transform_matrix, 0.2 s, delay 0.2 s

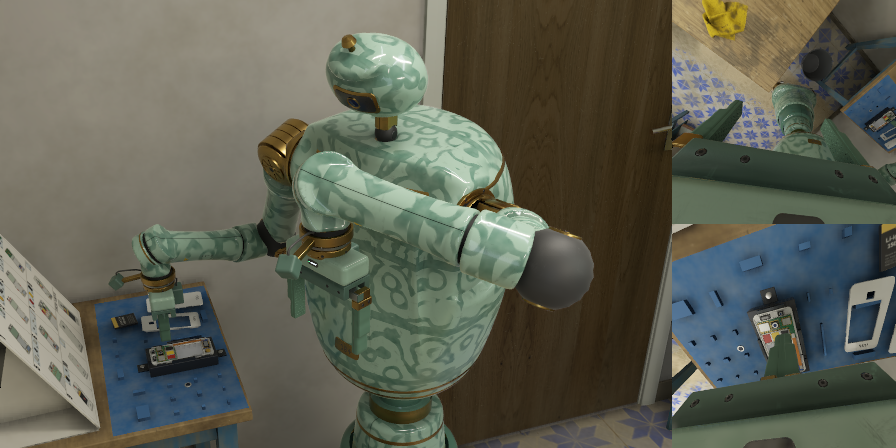R 262 -430 69, 0 0 -100, -46 -89 0, 0. L 368 184 436, 0 0 -100, 0 -100 0, 110. Base. Camera 1017 880 1074, -62 -64 -45, -72 69 -1
right matrix: 0.888 -0.460 -0.004 0.262 -0.460 -0.888 -0.003 -0.430 -0.002 0.004 -1.000 0.069; gripper: 0.000
left matrix: 1.000 0.001 -0.004 0.368 0.001 -1.000 -0.002 0.184 -0.004 0.002 -1.000 0.436; gripper: 0.110
base: 0.000 0.000 0.000

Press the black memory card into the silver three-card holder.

right matrix: 0.888 -0.460 -0.004 0.263 -0.460 -0.888 -0.002 -0.431 -0.002 0.004 -1.000 0.074
left matrix: 1.000 0.001 -0.004 0.368 0.001 -1.000 -0.003 0.184 -0.004 0.003 -1.000 0.436
